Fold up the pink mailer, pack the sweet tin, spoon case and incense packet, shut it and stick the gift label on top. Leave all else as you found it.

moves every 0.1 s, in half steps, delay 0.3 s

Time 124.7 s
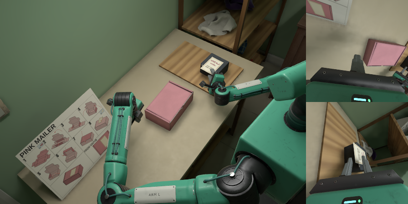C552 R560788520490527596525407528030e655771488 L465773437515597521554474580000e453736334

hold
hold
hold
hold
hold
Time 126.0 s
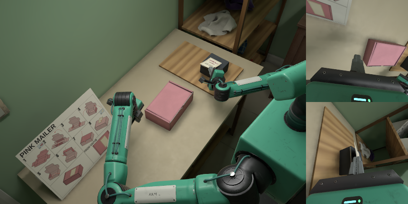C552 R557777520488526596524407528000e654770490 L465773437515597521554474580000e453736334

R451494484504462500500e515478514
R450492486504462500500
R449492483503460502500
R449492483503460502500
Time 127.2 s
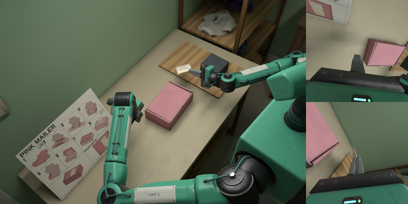C552 R529771509421520558499405531000e662755499 L465773437515597521554474580000e453736334

R480500455504460500500
R485502451504460500500e503480511 L503498502
R487504448503462499500 L514502530496500502500
R490504447503462499500 L526506558492500505500
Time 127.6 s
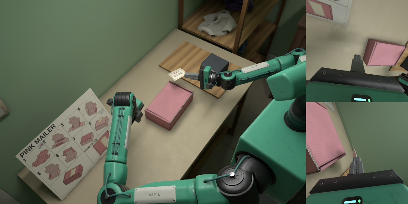C552 R523772502409518537492404528000e663751501 L465773437515597521554474580000e453736334

R489506449503462502500 L535506573490502508500
R489504449503462502500 L537506574490500508500
R490504447504462500500 L535506573490500508500
R491502450504464500500 L531506568491500506500
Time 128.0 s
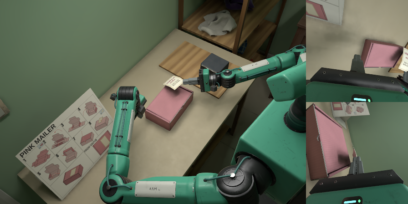C552 R520773490402518508484404521000e664748502 L468774445513598518554478581000e453736341

R495502466503476499500 L519502542495502504500
Le506494520
R500498496500498500500
hold
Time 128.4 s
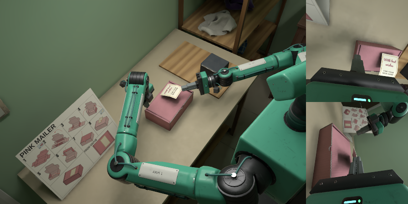C552 R518774481403517483481403514000e661747504 L475775460508599511555487582000e458736361

R499498497
hold
hold
hold
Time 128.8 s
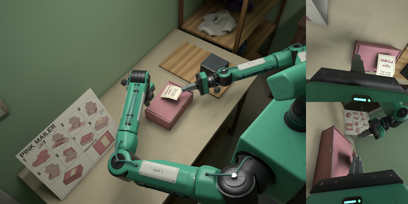C552 R518774480403517481480403514000e661747504 L476775461508599510556487582000e459735363

R499496497 L499498497
hold
hold
hold
R497516501 L524504526496500502500
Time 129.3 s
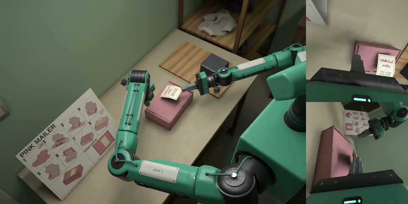C552 R518774480403517481480403514000e661747504 L475775461508599511556487582000e459735363

R495536501 L547510557492500505500
R499546502 L560512574491500506500
R504544498 L560512574491500506500e551488592
R507542493 L559510572491500506500e556484588
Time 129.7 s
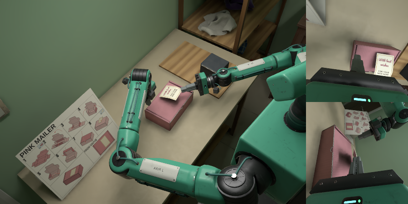C552 R517776480403517481480403514000e660748504 L478776464507599509556489582000e460735366

R508538491 L555514567494502506500e562488587
R506524494 L548532555495502504500e560502570
L536552541495500504500e553512551
R499500497 L520556521
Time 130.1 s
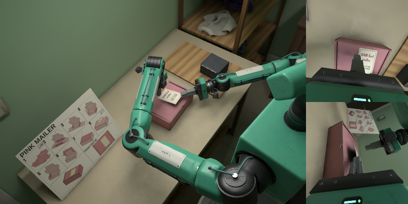C552 R518786480403517481480403514000e661756499 L491779481503600502557497582000e471733385

L506548506
L499526497
hold
hold
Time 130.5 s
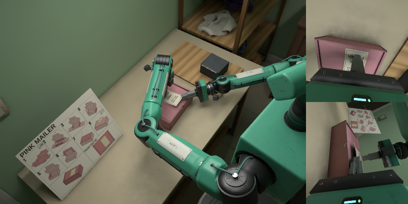C552 R518788480403517480480403514000e661759497 L497789489500600499557501582000e481734397

hold
L499504497
hold
hold
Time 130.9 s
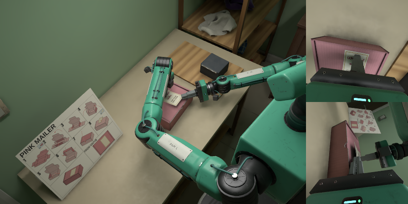C552 R518788479403517481480403514000e661759497 L497791488500600499557500582000e482736396

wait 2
R502494497500500500512
R507492493
R526490469
R543490444500500500488
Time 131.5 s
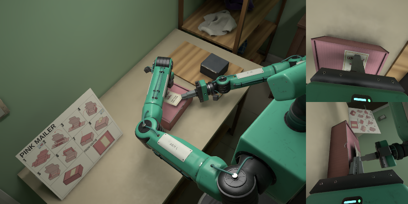C552 R518788479403517481480403514000e661759497 L497791488500600499557500582000e482736396

R543506437
R533526445
R514538469 L499506497
R495534492
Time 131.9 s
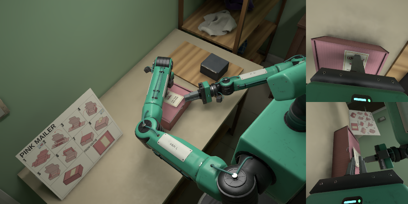C552 R523787474403517481480403514012e666758495 L497791489500600499557501582000e482736397

R478522513
R471508517
R478500513
hold
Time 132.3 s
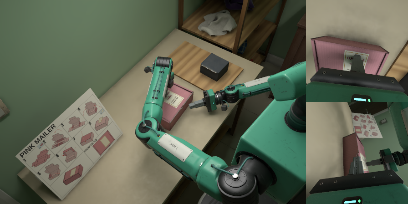C552 R526793467403517481481403514000e669764489 L497791489500600499557500582000e482736397

L500504496
hold
L504504493
L519506484
